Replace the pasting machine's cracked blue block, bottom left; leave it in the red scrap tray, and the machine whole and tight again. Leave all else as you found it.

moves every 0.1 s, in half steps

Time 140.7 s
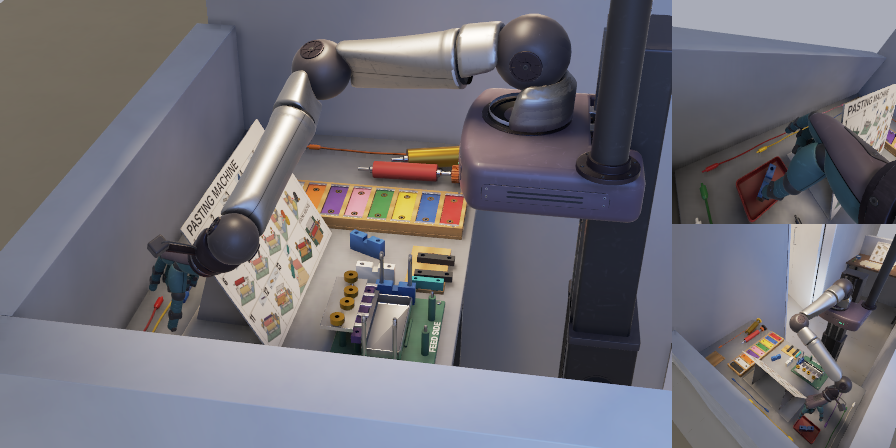C532 R421739572463592491457491590062t515494624i515599625m506543574r490541566l479540559e489661626

Rr500499501l500499501
hold
B496499500
B485497500
B470494501
B457491501
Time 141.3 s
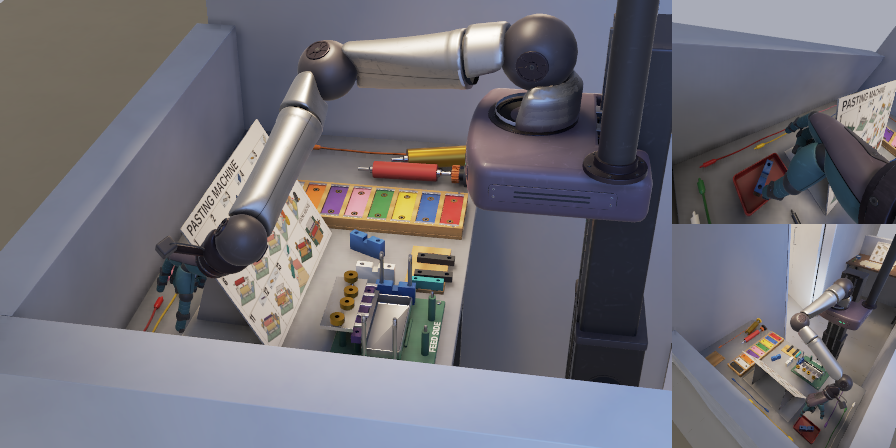C532 R426740572463592491457491590062t515494624i515599625m506543574r490540566l478539559e495661626

B447489501
B444488501
B446489502
B454490502
B466493501
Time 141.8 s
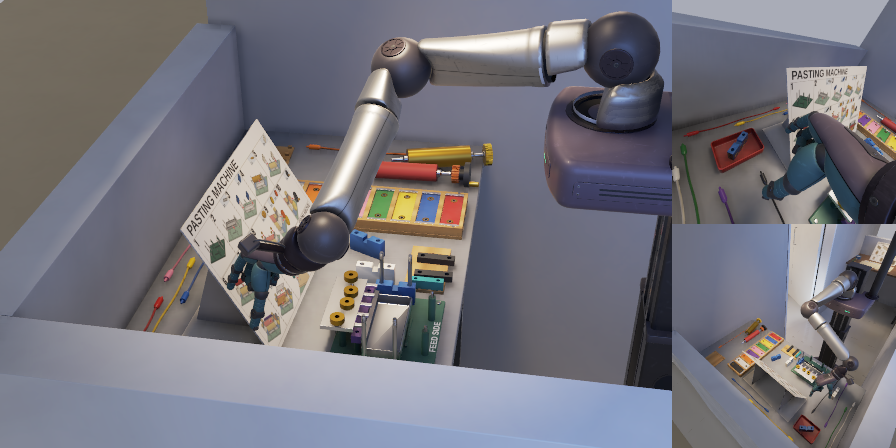C532 R456739571462592491457491590062t515494624i515599625m506543574r490540566l478539559e523661626

B481496500
hold
hold
hold
hold
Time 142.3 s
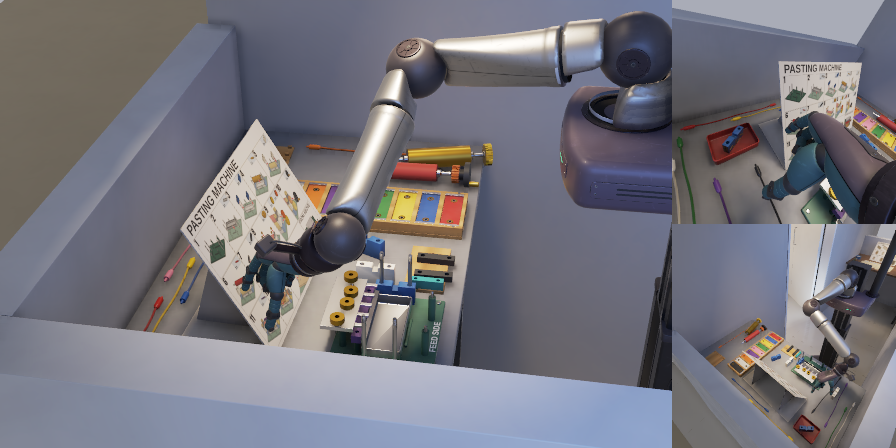C532 R460740571463592491457491590062t515494624i515599625m506543574r490540566l478539559e528661626

hold
hold
hold
hold
R521508541500494500500
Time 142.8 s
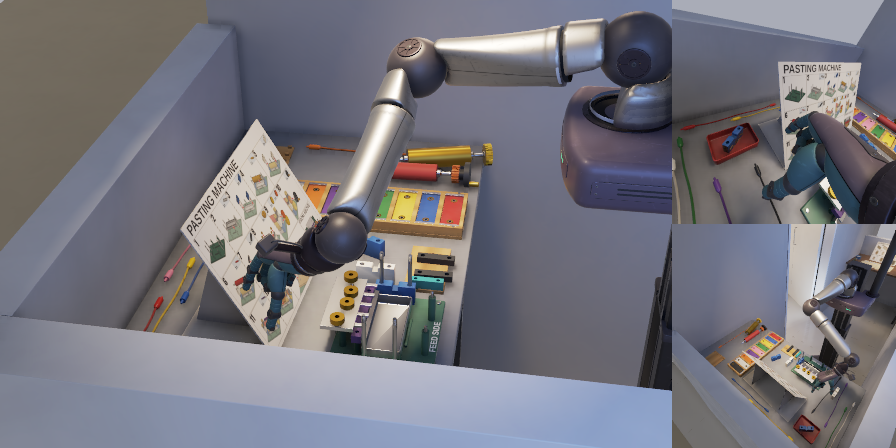C532 R461739571463592491456491590062t515494624i515599625m506543574r490540566l478539559e528661626

R539516581500488500500
R552524615500486500500e549486614
R556524624500484500500e560486618
R558528623500484500500e567484614
R560528622500482500500e573480609
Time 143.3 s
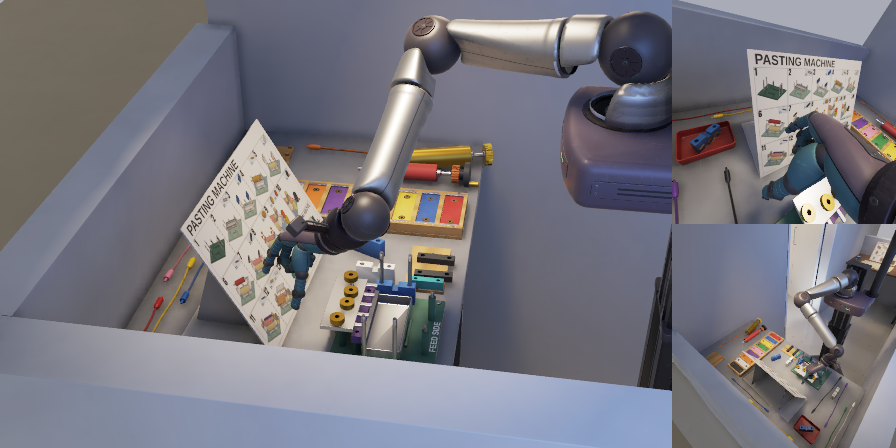C532 R470744592464592487448491585062t515494624i515599625m506543574r490540566l478539559e538658646

R560528622500482500500e580478605
R558526623500482500500e582474595
R557526621500484500500e588476590
R557528621500484500500
R557528621500484500500
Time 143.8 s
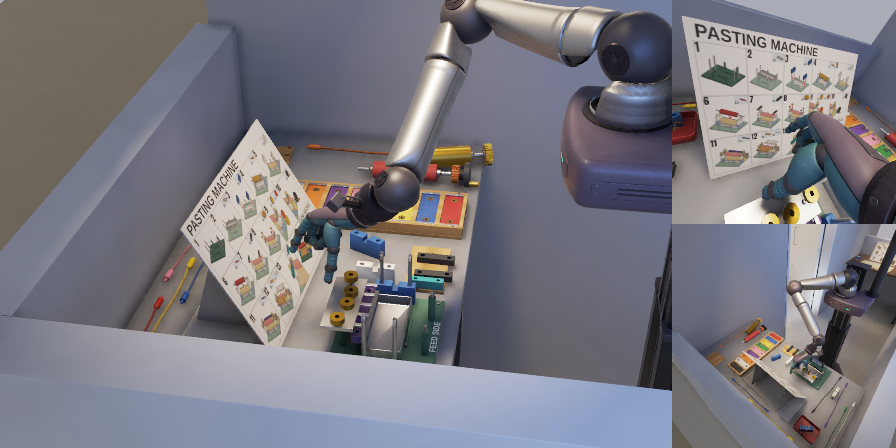C532 R481749614465592483439491578062t515494624i515599625m506543574r490540566l478539559e555653666

R557528621500484500500e594476567
R557526621500484500500e599476562
R557526621500482500500e602480556
R557526621500482500500e600482548
R557528621500482500500e599490540
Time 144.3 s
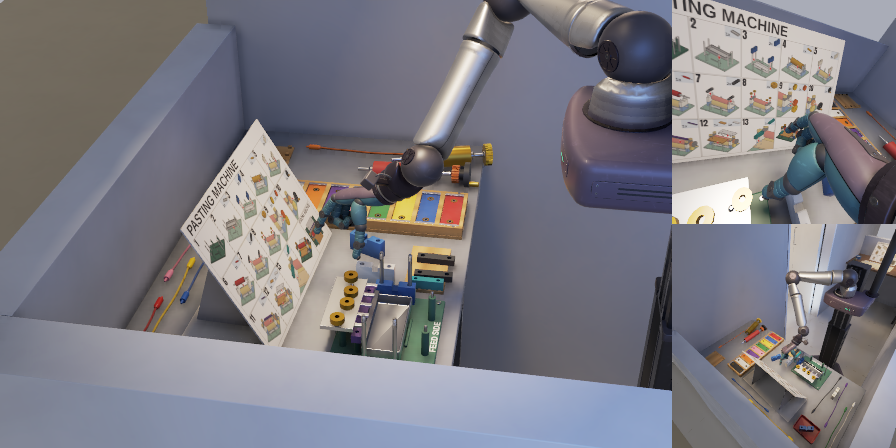C532 R493756642468592479428491569062t515494624i515599625m506543574r490540566l478539559e576649679

R557528621499484498500e602502533
R557528621500484500500
R557526621500484500500
R553526614500484500500
R539518581
